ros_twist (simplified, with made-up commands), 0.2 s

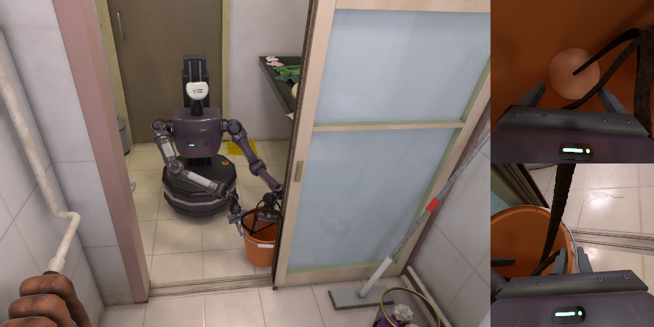R 600 236 242, 65 29 -70, 27 -95 -14, 20. L 541 379 181, 24 -7 -97, -31 -95 -1, 105. Camera 1818 22 1556, -82 13 -56, 13 99 4

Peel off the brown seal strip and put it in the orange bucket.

right_twist: {linear: {x: 0.000, y: 0.000, z: 0.000}, angular: {x: 0.00, y: 0.00, z: 0.00}}
right_gripper: {position: 0.015}
left_twist: {linear: {x: -0.003, y: 0.006, z: 0.175}, angular: {x: -0.04, y: -0.25, z: 0.05}}
left_gripper: {position: 0.105}
